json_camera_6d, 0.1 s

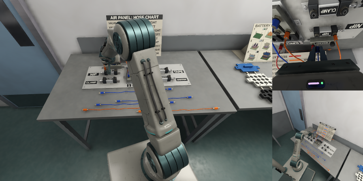R -161 -195 866, -1 1 100, -100 4 -1, 13. Base. Camera 656, 0 -64 -77
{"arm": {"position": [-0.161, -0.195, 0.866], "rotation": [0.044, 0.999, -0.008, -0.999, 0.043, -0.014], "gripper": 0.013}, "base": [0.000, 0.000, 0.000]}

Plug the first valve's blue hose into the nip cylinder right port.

{"arm": {"position": [-0.160, -0.190, 0.880], "rotation": [0.045, 0.999, -0.006, -0.999, 0.045, -0.017], "gripper": 0.000}, "base": [0.000, 0.000, 0.000]}
